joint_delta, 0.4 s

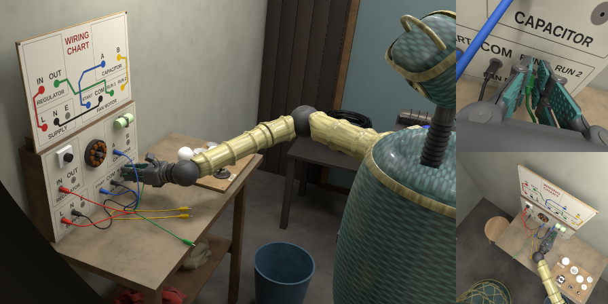R joints 80 36 84 99 2 57 92, 960 -67 77, 96 11 -27, 11 -99 1, 11. Torso joints 568. Camera 15 937 907, 43 -77 -48, -86 -51 5

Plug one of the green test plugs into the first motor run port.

R501491500478502484499495
